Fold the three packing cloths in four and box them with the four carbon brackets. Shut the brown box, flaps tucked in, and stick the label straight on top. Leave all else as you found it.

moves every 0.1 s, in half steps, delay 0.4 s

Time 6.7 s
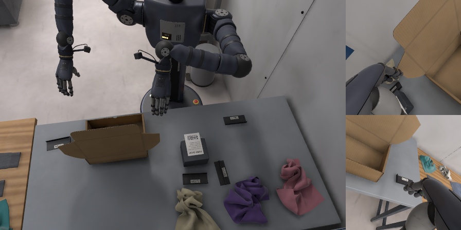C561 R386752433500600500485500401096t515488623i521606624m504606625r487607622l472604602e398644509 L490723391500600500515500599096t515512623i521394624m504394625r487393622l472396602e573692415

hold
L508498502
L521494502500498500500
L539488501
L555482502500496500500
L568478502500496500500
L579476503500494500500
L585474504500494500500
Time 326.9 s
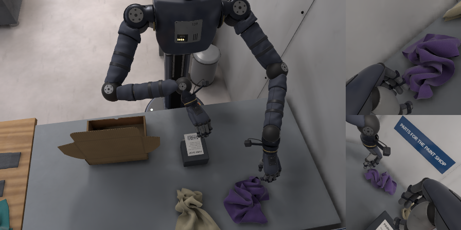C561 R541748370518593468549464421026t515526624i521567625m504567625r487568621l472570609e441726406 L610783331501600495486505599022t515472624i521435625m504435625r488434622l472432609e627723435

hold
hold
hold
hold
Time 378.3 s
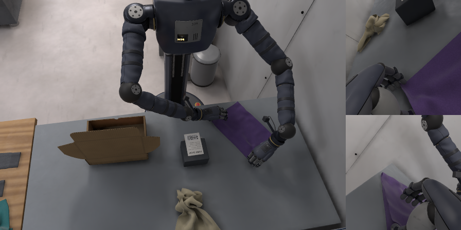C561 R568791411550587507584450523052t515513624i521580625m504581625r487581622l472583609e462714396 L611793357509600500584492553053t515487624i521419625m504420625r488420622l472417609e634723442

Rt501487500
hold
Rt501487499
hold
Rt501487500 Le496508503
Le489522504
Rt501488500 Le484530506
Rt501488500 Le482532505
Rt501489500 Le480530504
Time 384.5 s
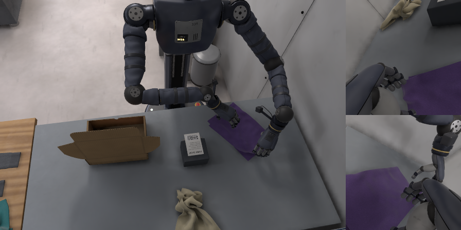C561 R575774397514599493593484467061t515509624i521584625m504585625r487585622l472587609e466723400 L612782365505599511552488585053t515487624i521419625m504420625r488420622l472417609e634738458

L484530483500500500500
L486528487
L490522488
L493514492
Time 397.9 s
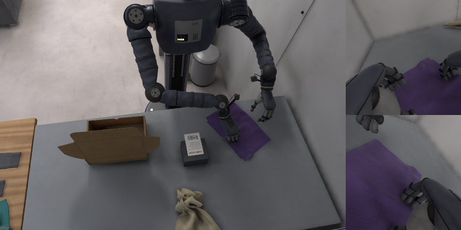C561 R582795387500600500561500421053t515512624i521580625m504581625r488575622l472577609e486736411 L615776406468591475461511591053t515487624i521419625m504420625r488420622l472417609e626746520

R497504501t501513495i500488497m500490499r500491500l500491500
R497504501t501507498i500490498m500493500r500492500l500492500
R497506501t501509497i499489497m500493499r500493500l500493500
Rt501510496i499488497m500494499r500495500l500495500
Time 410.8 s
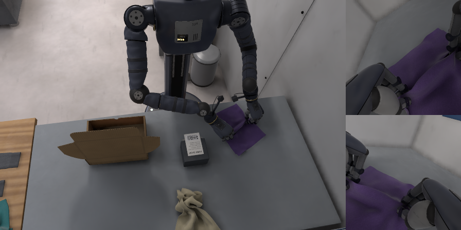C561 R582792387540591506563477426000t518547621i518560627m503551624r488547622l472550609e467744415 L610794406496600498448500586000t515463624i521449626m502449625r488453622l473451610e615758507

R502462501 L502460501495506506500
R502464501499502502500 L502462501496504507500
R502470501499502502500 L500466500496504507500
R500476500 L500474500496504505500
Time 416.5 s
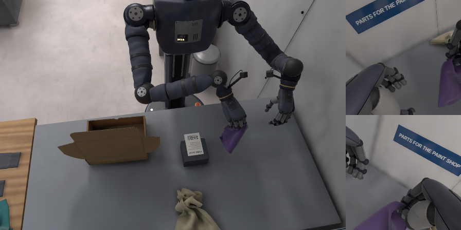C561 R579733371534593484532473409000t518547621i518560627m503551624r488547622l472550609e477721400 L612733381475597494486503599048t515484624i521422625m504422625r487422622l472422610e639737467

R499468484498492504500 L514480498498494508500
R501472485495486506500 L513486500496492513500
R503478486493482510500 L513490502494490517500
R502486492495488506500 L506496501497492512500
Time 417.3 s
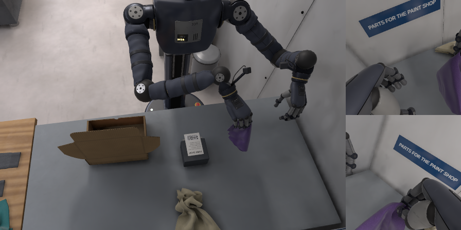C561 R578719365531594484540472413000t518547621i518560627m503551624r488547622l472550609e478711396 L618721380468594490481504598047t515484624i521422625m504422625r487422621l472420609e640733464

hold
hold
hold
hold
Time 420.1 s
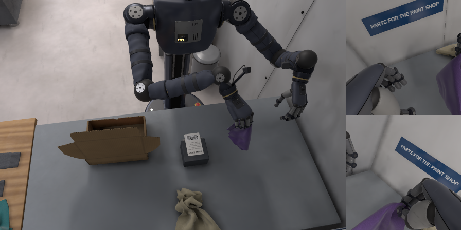C561 R578718364530594484544472415000t518547621i518560627m503551624r488547622l472550609e478711396 L618721380465593489479504598047t515484624i521422625m504422625r487422621l472420609e640734465

hold
hold
hold
R499500497 L496502500498496499500t500499500i500501500m500502500r500501500l500502500
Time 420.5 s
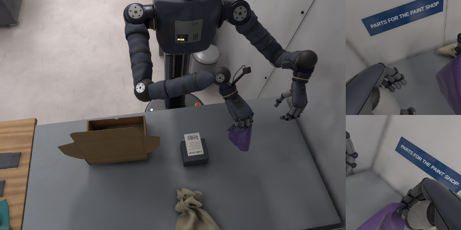C561 R578718364530594484544472415000t518547621i518560627m503551624r488547622l472550609e478711396 L618721380465593489479504598047t515484624i521422625m504422625r487422621l472420609e640734465

R500498496500504500500 L491504500496490498500t500495500i500505500m500505500r500505500l500505500
R499496493500508500500 L484508501495484497500
R497494492500510500500 L481510502491480496500t500499500i499500500m500501500
R498494490500512500500 L477514502490476493500t500494500i500503500m500501500
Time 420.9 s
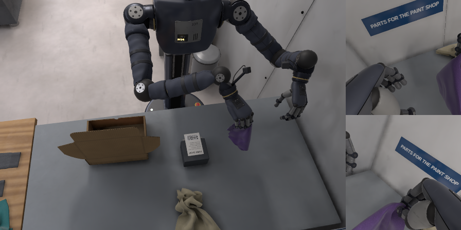C561 R578718364530594484544472415000t518547621i518560627m503551624r488547622l472550609e478711396 L618721380465593489479504598047t515484624i521422625m504422625r487422621l472420609e640734465

R499494488500512500500 L474516503490474493500t500499500i500501500m500501500
R498494486499512502500e510486498 L472518502490472493500t500495500i500503500m500502500
R496494485500514500500e510486498 L470518501488472492500t500501500i500501500m500501500
R498492486500514500500 L470516501488472492500
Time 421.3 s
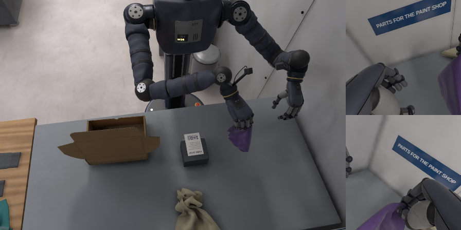C561 R578717362529594483539472413000t518547621i518560627m503551624r488547622l472550609e479710396 L616722379469593481468509594039t515480624i521426625m504426625r487426621l472425609e639737466

R499494488500514500500 L470518501490472493500
R500494487500514500500e512486499 L473518500488472492500i500499500
R498494486500514500500e511478496 L473518500488470492500t500501500
R498494486499514502500e506476496 L470516501487470494500
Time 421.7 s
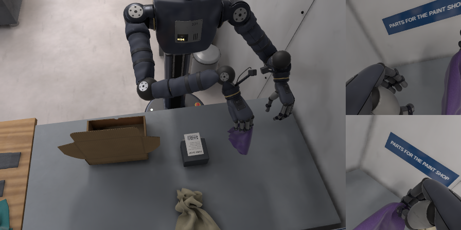C561 R578716359527594480531472409000t518547621i518560627m503551624r488547622l472550609e481708396 L610726379479592468451518585034t515477624i521428625m504428625r487427621l472425609e635741468

R499494488498512499500e506476496 L470516501487472494500
R499494488498512499500e508476497 L471518499490472493500
R498494490500514500500e510476498 L471518499490472493500
R498494490500514500500e512478499 L471516499488472492500
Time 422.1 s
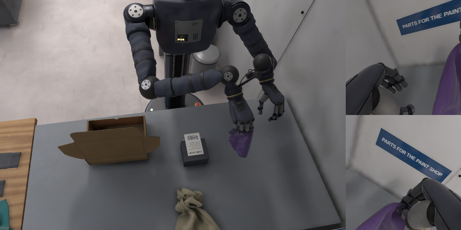C561 R577715356525594478522472406000t518547621i517560627m503551624r488547622l472550609e484705396 L605730379492590457435528571036t515478624i521427625m504428625r487427621l472425609e629747466

R498494490500514500500e512476499 L472516498488472492500
R498494490500514500500e512476499 L472516498488470492500e445522480
R498496490500512500500e511478501 L470518497489472495500e443522484
R500496491500510500500e511480501 L470518497484480501500
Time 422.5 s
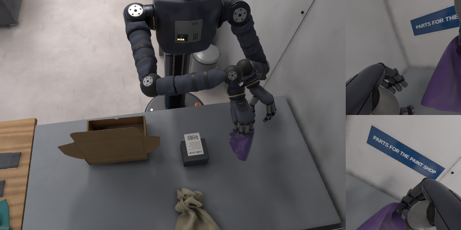C561 R577714354523594475513471405000t518547621i517560627m503551624r488547622l472550609e485700395 L599733379506586449424536553037t515479624i521427625m504428625r487427621l472425609e621752463

R499496493500506500500e507478499 L471516495477490506500
R499494493500504500500e501478498 L474518494474494512500
R499496493500504500500e503482499 L474518494472496515500
R499496493500504500500e500484500 L470518492472498515500
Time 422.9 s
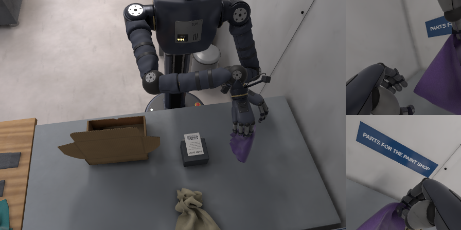C561 R577713352521594473504472404000t518547621i517560627m503551624r488547622l472550609e488695395 L595736378520581445417544535037t515479624i521427625m504428625r487427621l472425609e610756459

R498498495500504500500e503484499 L471516490471498513500e489508513
R498498495500504500500e502484501 L472516489471496513500e479514521
R500496496500504500500e504482502 L472518489471496515500e473514523
R501498498500504500500e502482501 L471520490472496515500
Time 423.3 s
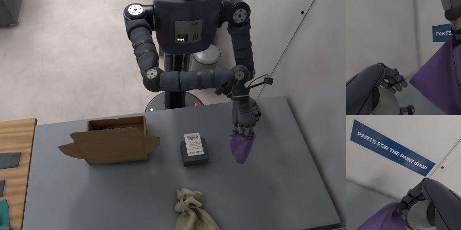C561 R577712350519594472499472404000t518547621i517560627m503551624r488547622l472550609e488691395 L588740376519571432411542519037t515479624i521427625m504428625r487427621l472425609e605760462

R499498497500504500500e502482501 L471518490472496515500
R499498497500504500500e506484501 L471516490471498513500
R499498497500504500500e504482502 L469516490471498513500
R501498498500504500500e504484502 L469518490472496515500
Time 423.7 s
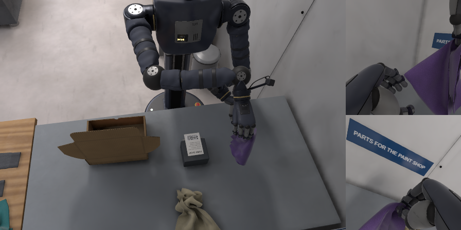C561 R577712348518594472496472404000t518547621i517560627m503551624r488547622l472550609e489687395 L582743374514557419407536509037t515479624i521427625m504428625r487427621l472425609e600763466

R501498498500504500500e501486503 L472518489472496515500
R499496497t501523488e504480502 L474516490474498512500
R498500499500502500500e502488501 L478516491480498510500
R499496497500502500500m501493497e504482502 L481508493484498510500
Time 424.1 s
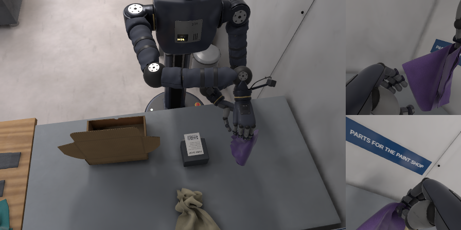C561 R576711348517594471493472404000t518547621i517560627m503551624r488547622l472550609e489684395 L575746371511540409404527500037t515479624i521427625m504428625r487427621l472425609e596765469

R500500500500502500500e504486502 L488508497488498507500
Re502494501 L494504499
Ri502474489 L498500499
hold
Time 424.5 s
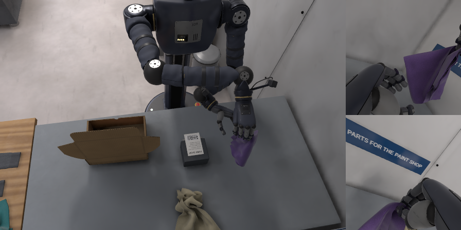C561 R576711347517594470491472405000t518548621i517560627m503551624r488547622l472550609e490680396 L570749368510524404402517494037t515479624i521427625m504428625r487427621l472425609e591766469

Rt501523487l500499500
Rr500499500
hold
Ri498474489m501495497
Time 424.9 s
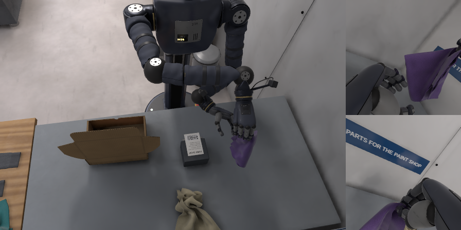C561 R577711347516594470491472405000t518548621i518560627m503551624r488547622l472550609e490679396 L568750368511519402401513492037t515479624i521427625m504428625r487427621l472425609e589766469

hold
hold
hold
hold
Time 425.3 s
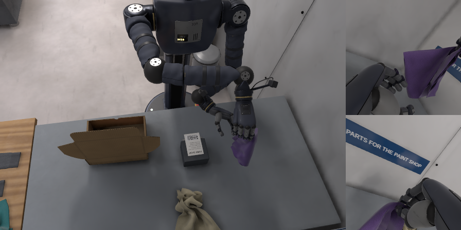C561 R576711347517594470491472405000t520548621i521560627m504549624r488547622l472549609e490679396 L568750368511519402401513492037t515479624i521427625m504428625r487427621l472425609e589766469

hold
hold
hold
hold
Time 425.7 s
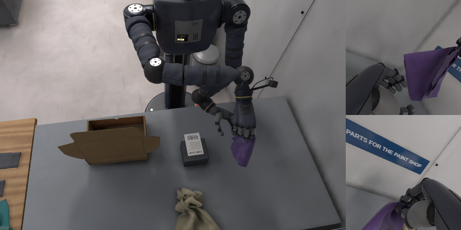C561 R576711347517594470491472405000t520548621i521560627m504549624r488547622l472549609e490679396 L568749368511519402401513492037t515479624i521427625m504428625r487427621l472425609e589766469

hold
hold
hold
hold
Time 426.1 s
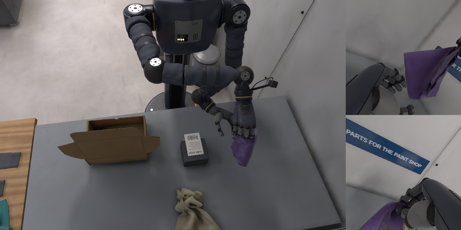C561 R576711347516594470491472405000t520548621i521560627m504549624r488547622l472549609e490679396 L568749368511519402401513492037t515479624i521427625m504428625r487427621l472425609e589766469

hold
hold
hold
hold
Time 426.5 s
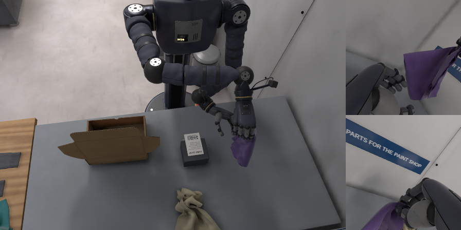C561 R576711347516594470491472405000t520548621i521560627m504549624r488547622l472549609e490679396 L568749368511519402401513492037t515479624i521427625m504428625r487427621l472425609e589766469

hold
hold
hold
hold
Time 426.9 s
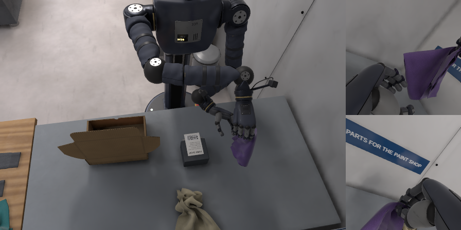C561 R576711347516594470491472405000t520548621i521560627m504549624r488547622l472549609e490679396 L568749368511519402401513492037t515479624i521427625m504428625r487427621l472425609e589766469

hold
hold
L500500496
L498500490
L499502484
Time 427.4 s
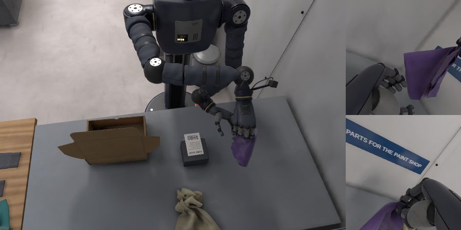C561 R576711347516594470491472405000t520548621i521560627m504549624r488547622l472549609e490679396 L568749368511519402401513492037t515479624i521427625m504428625r487427621l472425609e589766469

L499502479
L497502474
L497502470
L498502468
L497502470
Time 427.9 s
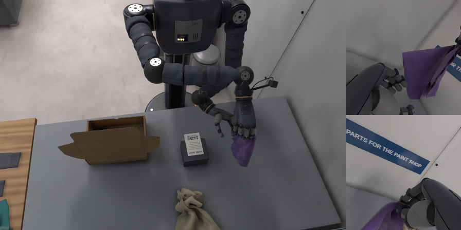C561 R576711347516594470491472405000t520548621i521560627m504549624r488547622l472549609e490679396 L568750366511519402401513492037t515479624i521427625m504428625r487427621l472425609e589766468

L499502470
L502500470
L503500470
L506500470
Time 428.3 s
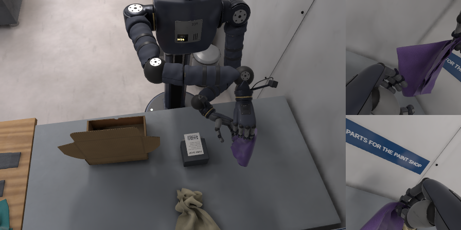C561 R576711347516594470491472405000t520548621i521560627m504549624r488547622l472549609e490679396 L568750360511519402401513492037t515479624i521427625m504428625r487427621l472425609e586764463

L506500474
L506498478
L504498482
L503500488
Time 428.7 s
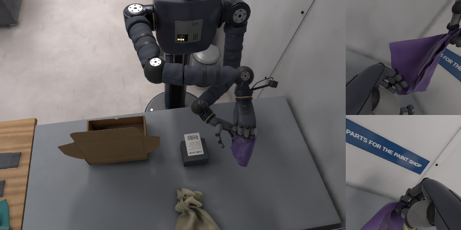C561 R576711347516594470491472405000t520548621i521560627m504549624r488547622l472549609e490679396 L568751353511519402401513492037t515479624i521427625m504428625r487427621l472425609e585763459

L501500494
hold
hold
hold
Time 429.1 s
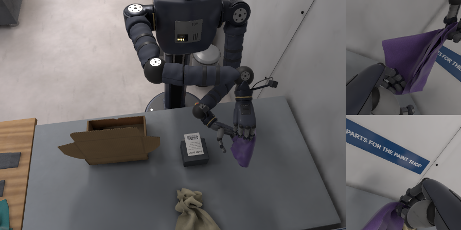C561 R576711347516594470491472405000t520548621i521560627m504549624r488547622l472549609e490679396 L569750348511519402401513492037t515479624i521427625m504428625r487427621l472425609e584762456

L502498501t500495500i500504500m500505500r500505500l500505500
L504498502
L504500500i500504500m500505500r500505500l500505500
L504500500t500496500i500504500m500505500r500505500l500505500
Lt500496500i500504500m500505500r500505500l500505500
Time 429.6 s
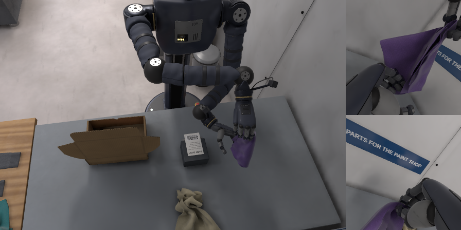C561 R576711347517594470491472405000t520548621i521560627m504549624r488547622l472549609e490679396 L569751347511519402401513492037t515479624i521427625m504428625r487427621l472425609e584761455

L502500501i500504500m500505500r500505500l500505500
L504500502t500496500i500504500m500505500r500505500l500505500
L504498500t500496500i500504500m500505500r500505500l500505500e511498496
L504498500t500496500i500505500m500505500r500505500l500505500
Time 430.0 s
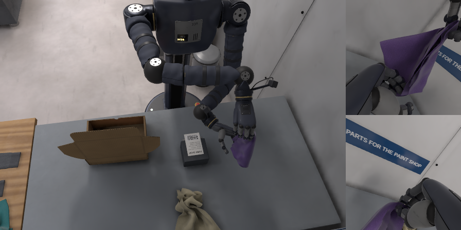C561 R576711347517594470491472405000t520548621i521560627m504549624r488547622l472549609e490679396 L570750347511519402401513492025t515473624i521433625m504435625r487434621l472432609e584761455

Lt500496500i500505500m500505500r500505500l501506500
L502500501t500496500i500505500m500505500r500505500l501506500
Lt500496500i500505500m500505500r500505500l500506500
Lt500496500i500505500m500505500r500505500l500505500
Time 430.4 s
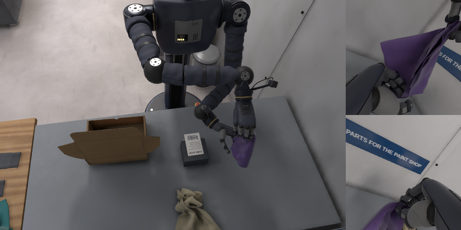C561 R576711347517594470491472405000t520548621i521560627m504549624r488547622l472549609e490679396 L571750347510520402401513492016t515469624i521437625m504440625r487439622l472438609e585761455

Lt500495500i500505500m500505500r500505500l500505500
R500500500 Lt500495500i500505500m500505500r500505500l500505500
Lt499495500i500506500m500504500r500505500
L500500500t499494500i500507499
